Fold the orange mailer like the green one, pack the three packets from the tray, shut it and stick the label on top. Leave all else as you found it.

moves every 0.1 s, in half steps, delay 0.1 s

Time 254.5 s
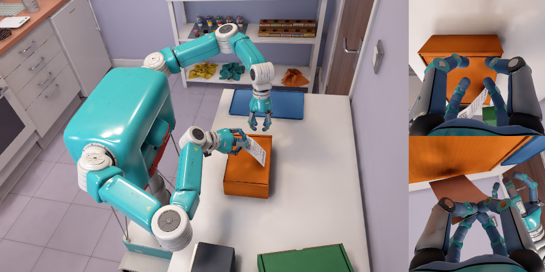C545 R516703440577551538524421556000t500493617i508500618m500506616r494500617e463681349 L533711468496598480583515554034t500524623i524500623m500476623r477500623e509660546

R498498501
R498500501
R494510502
R490522503 L497496497
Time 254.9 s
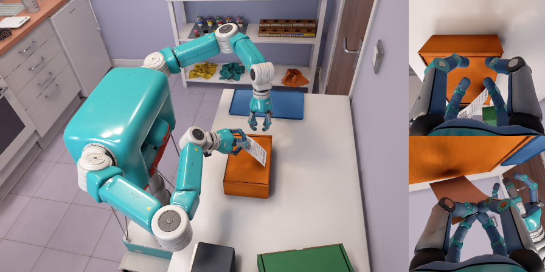C545 R516704440577551538524421556000t500493617i508500618m500506616r494500617e463681349 L533711468496598480583515554034t500524623i524500623m500476623r477500623e509660546

R483528504 L496498480504500499500
R480528504 L494500461509500498500
R480526504 L490500435513500497500
R480526504500500503500 L488502417516500497500
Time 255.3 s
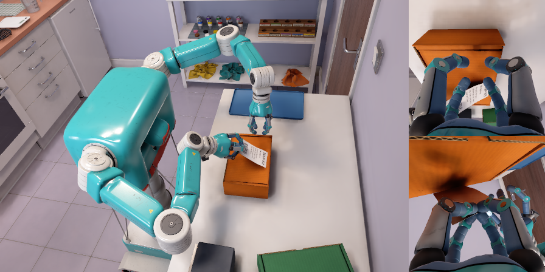C545 R512711441577551539524421556000t500493617i508500618m500506616r494500617e463687349 L533711460497599485583511555034t500524623i524500623m500476623r477500623e510659536

R483524504 L487504409517500496500
R486524502501500502500 L487506412517500496500
R490514501 L486512431513500497500
R494502502 L486520449510500497500
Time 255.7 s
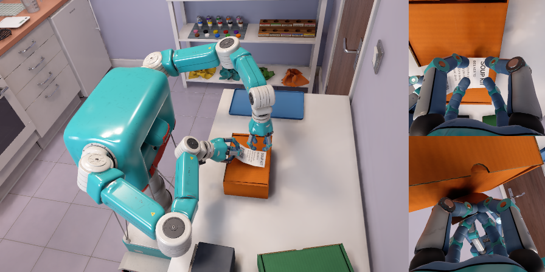C545 R509716441576552539525421556000t500493617i508500618m500506616r494500617e462691349 L530713442499600498583502556034t500524623i524500623m500476623r477500623e508659512

L491526474
R498496501 L494526490
L494522499
L496516501
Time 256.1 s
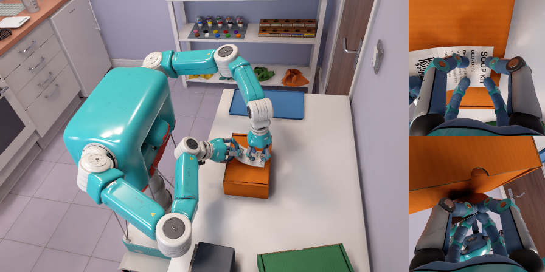C545 R509716442576552539525421556000t500493617i508500618m500506616r494500617e462691350 L529719438500600500583500556034t500524623i524500623m500476623r477500623e507662507

L497512503
Rt500509493i480500484m500483487r516500487 L497514503
Rt500512491i477500480m500480484r519500484 Lr499500501
Rt500514488i474500476m500477480r522500480 Lm500498501
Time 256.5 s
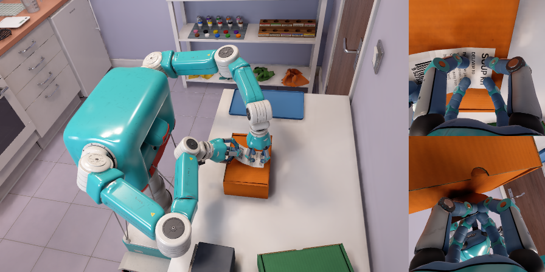C545 R509716442576552539525421556000t500493617i508500618m500506616r494500617e462691349 L529720438500600499583500556033t500524623i523500622m500477622r477500622e508663508

Rt500516488i472500475m500476479r524500479 Li501500501r498500501
hold
Rt500515488i473500475r523500479 L498512501m500497502
Rt500508494i481500485m500484488r515500488 Li502500502r497500502
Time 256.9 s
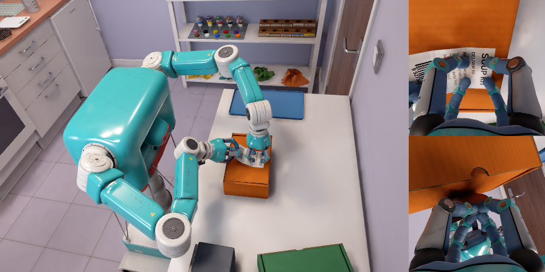C545 R509716442576552539525421556000t500493617i508500618m500506616r494500617e462691349 L529720438500600500583500556033t500524623i523500622m500477622r477500622e508663508

Rt500494502i499500499m500502501r497500501
Rt500484506i514500504m500517506r483500506
Rt500481506i518500505m500520507r482500506 Lm500496502
Rt500479507i521500506m500516506 Li503500502r496500502
Rt500477507i523500506m500508502
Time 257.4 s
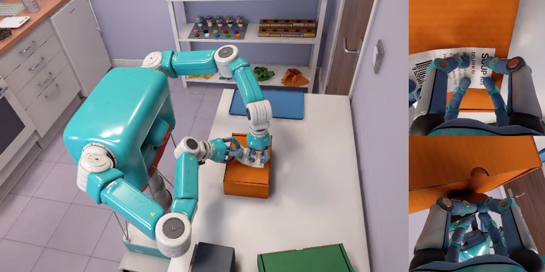C545 R509716442576552539525421556013t500490617i509500618m500516621r483500621e462691349 L529720438500600499583500556033t500524623i523500623m500477623r477500623e508663508

Rt500476507i525500506 Lt500499501
Rt500475507i526500506m500501500 Li504500501m500495502
Rt500475506i527500505 Lr495500502
Rt500475506i528500505
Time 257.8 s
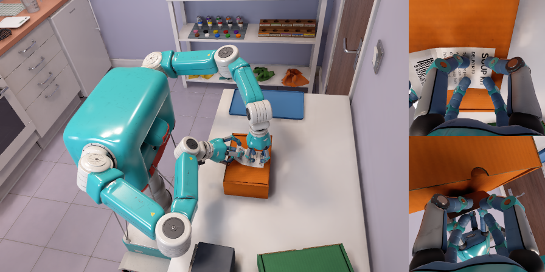C545 R509716442576552539525421556030t500481620i516500620m500524623r476500623e462691350 L529720438500600500583500556033t500524624i523500624m500477623r477500623e508663508

Rt500480504i514500503 Li502500500m500496501r495500502
Rt500488502i494500499 Lt500501500i500500499
Rt500499500i487500498 Lr495500501
Rt500503500 Li499500499m500497500
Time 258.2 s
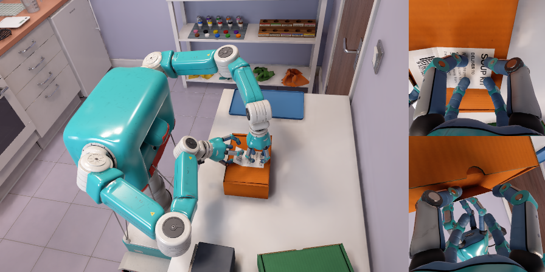C545 R508715442576552539525421556048t500463625i533500624m500524623r476500623e462691350 L529720438501600500583499556034t500523623i525500623m500475624r477500623e508663508

Rt500505500i494500499 Li499500500
Rt500506500i497500500 Lt500502500
R499498498t500508499
R487496503t500507498 Lt500502501m500498501r495500502
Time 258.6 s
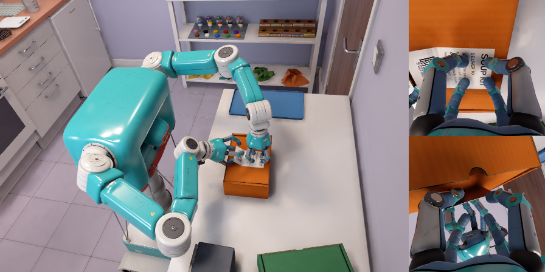C545 R509716442576552539525421556042t500469625i525500623m500524623r476500623e462691349 L529720438501600499583500556035t500523623i524500623m500475623r477500623e508663508

R474492506t500504498i501500500m500501500r498500500 Lm500499501
R464488507499500506500i501500500e507488505 Li499500500
R457486505499500511500t500498500i503500500m500503500r497500500e508478504
R460480486493498516500t500498500m500503500e499462490 L497508503r494500502
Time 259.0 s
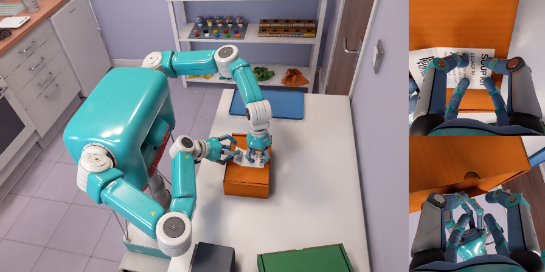C545 R504715443575553539526421556037t500474623i526500623m500525623r475500623e463690350 L529720438501600499583500556035t500523623i524500623m500475623r476500623e508663508

R466476466485496520500t500496500i504500500m500505500r496500500e488442473 L497502503t500503501m500500501
R475472445480496522500 L496488501
R479470434472494523500t500497500i504500500m500504500r496500500 L490476503t500503501m500501500r495500502
R481466427471492524500t500497500m500503500r497500500 L470476507t500499500m500501499r500500501
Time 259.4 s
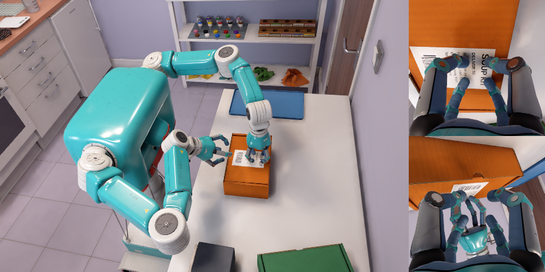C545 R496710434565569533537434566046t500470623i529500623m500529623r471500623e459675343 L528719438500600500583500556037t500525623i524500623m500475624r472500624e507661508

R480464423471492524500t500496500i504500500m500504500r496500500 L446486511r504500499
R483464418472492523500r496500500 L438494513m500501499
R485464411471490524500t500497500i504500500m500504500r496500500 L442498512
R486464408470490523500t500497500m500503500r497500500 L461506509r502500499
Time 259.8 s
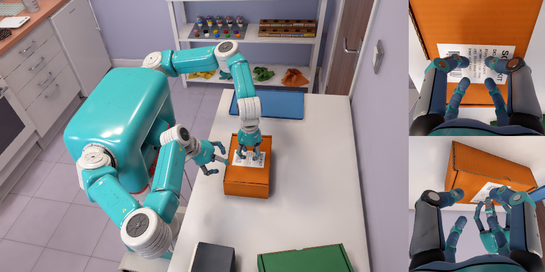C545 R492703416550584520541457580053t500467623i533500623m500533623r467500623e447662335 L518717440500600500583500556035t500524623i524500623m500476623r475500624e508658513

R485466413471490522500i503500500m500503500r497500500 L478514505
R490476441480492517500 L491520502
R496486470489496509500r499500500 L496520501
R498494488 L498514501
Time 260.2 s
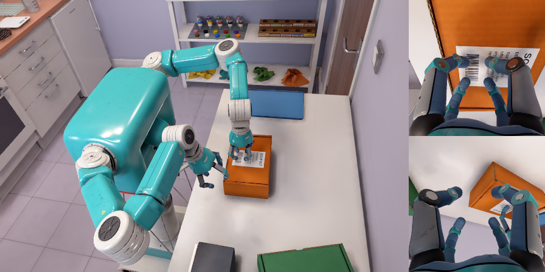C545 R490698400537593508540477589059t500464623i536500623m500536623r464500623e440657332 L514720441500600500583500556034t500524623i524500623m500476623r476500623e509660513

hold
hold
R500498500 L498506501501502502500
hold
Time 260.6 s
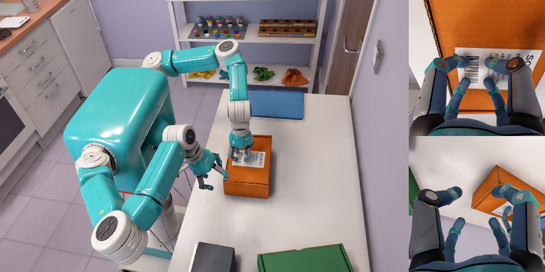C545 R490697399536593506540478589059t500464623i536500623m500536623r464500623e440657331 L514721441501600500583500556034t500524623i524500623m500476623r476500623e509660513

hold
L497480500r500500501
L496456508t500503500i503500500m500498500r497500501
L491448542
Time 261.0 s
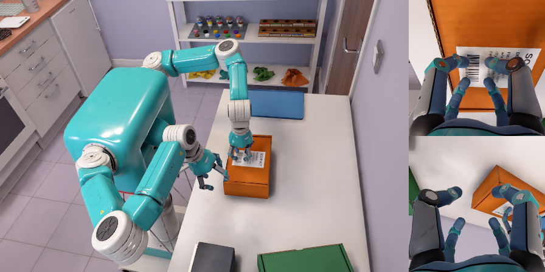C545 R490697399536593507540478589059t500464623i536500623m500536623r464500623e440657331 L514717442500600500583500555035t500524623i524500623m500476623r476500623e508658514

L481456581t500504500i504500500m500496500r496500500
L478464599i503500500
L478464599t500504500i504500500m500495500r496500499
L477464597
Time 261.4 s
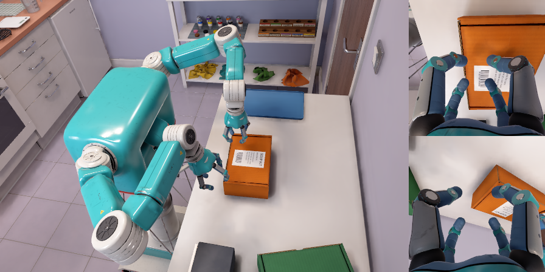C545 R490697399536593507540478589059t500464623i536500623m500536623r464500623e440657331 L509708461500600500583500555043t500528623i528500623m500472623r472500623e508652533

L478464599t500503500i504500500m500496500r496500500
L478466599t500503500i504500500m500496500r496500500e473476596
L479466596t500504500i504500500m500496500r496500500
L481468586i503500500
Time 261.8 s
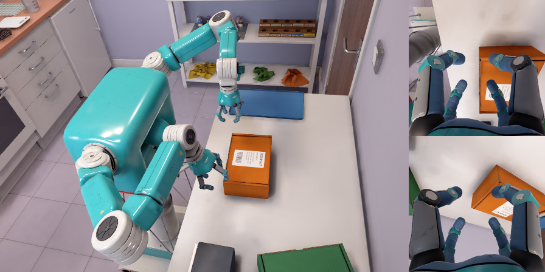C545 R490697399536593507540478589059t500464623i536500623m500536623r464500623e440657331 L505701482500600500583500555051t500532623i532500623m500468623r468500623e503647555

L484474571i502500500m500498500r498500500
L491484542
hold
hold
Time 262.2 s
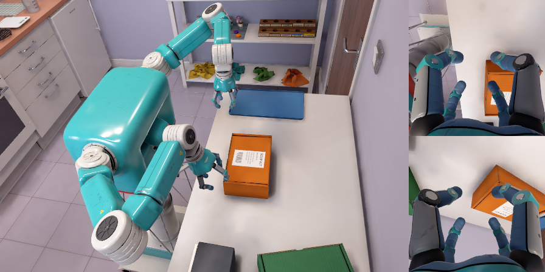C545 R490697399536593506540478589059t500464623i536500623m500536623r464500623e440657331 L503698492500600500583500555055t500534623i534500623m500466623r466500623e498646564

hold
hold
hold
hold
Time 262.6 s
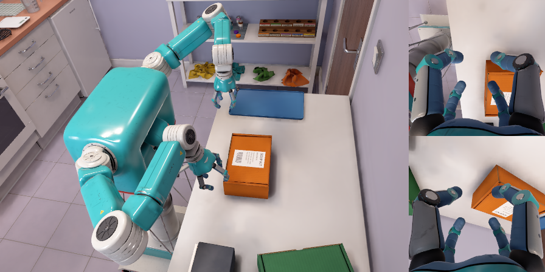C545 R490697399536593506540478589059t500464623i536500623m500536623r464500623e440657331 L503698492500600500583500555055t500534623i534500623m500466623r466500623e498646564

hold
hold
hold
hold
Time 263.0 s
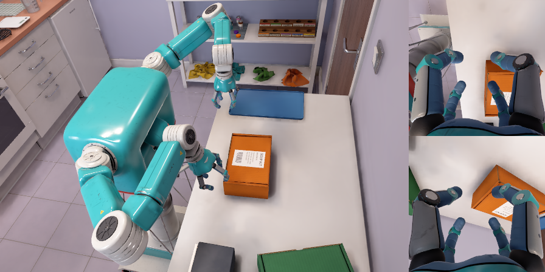C545 R490697399536593506540478589059t500464623i536500623m500536623r464500623e440657331 L503698492500600500583500555055t500534623i534500623m500466623r466500623e498646564

done
